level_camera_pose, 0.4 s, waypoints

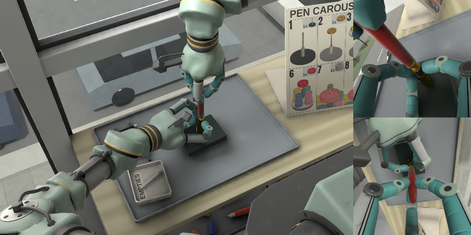R 41 663 607, 1 100 3, 21 -3 98, 9, tips 0 -13 146, 11 7 146, -10 5 146. L 39 761 618, 70 34 63, 67 0 -74, 12, tips 0 25 133, 6 -4 134, -8 -5 133. Base. Camera 832, -2 78 63, 100 2 0
R510666402501600503521497598009t500500500i500500500m500500500 L510690405570534563567500426012t500500500i500500500m500500500 B500500500

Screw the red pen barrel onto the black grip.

R510667402499600503430497571000t500515492i481489488m518488488 L510690404570534563567500426000t500484493i484510486m515509488
